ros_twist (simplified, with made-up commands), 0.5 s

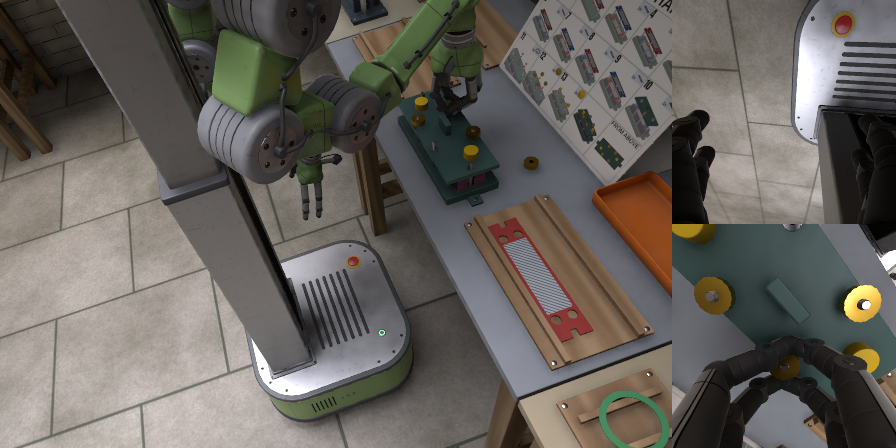R 397 -17 883, 0 0 -100, -76 66 0, 0, tips 20 2 141, 18 6 146, -18 2 144, -18 -5 146. L 66 215 525, -24 12 -96, -2 -99 -12, 126, tips 18 74 147, 18 -74 147, -18 -74 147, -18 74 147. Base. Camera 21 -769 1601, 7 62 -78, 94 -30 -15

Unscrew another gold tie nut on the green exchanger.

right_twist: {linear: {x: 0.001, y: 0.001, z: 0.000}, angular: {x: 0.00, y: 0.01, z: 2.18}}
right_gripper: {position: 0.000}
right_thumb: {thumb_x: 0.000, thumb_y: 0.000, thumb_z: 0.000}
right_index: {index_x: 0.000, index_y: -0.001, index_z: -0.002}
right_middle: {middle_x: 0.000, middle_y: 0.000, middle_z: 0.000}
right_ring: {ring_x: 0.000, ring_y: 0.000, ring_z: 0.000}
left_twist: {linear: {x: 0.000, y: 0.000, z: 0.000}, angular: {x: 0.00, y: 0.00, z: 0.00}}
left_gripper: {position: 0.126}
left_thumb: {thumb_x: 0.000, thumb_y: 0.000, thumb_z: 0.000}
left_index: {index_x: 0.000, index_y: 0.000, index_z: 0.000}
left_middle: {middle_x: 0.000, middle_y: 0.000, middle_z: 0.000}
left_ring: {ring_x: 0.000, ring_y: 0.000, ring_z: 0.000}
cmd_vel: {linear: {x: 0.000, y: 0.000}, angular: {z: 0.000}}
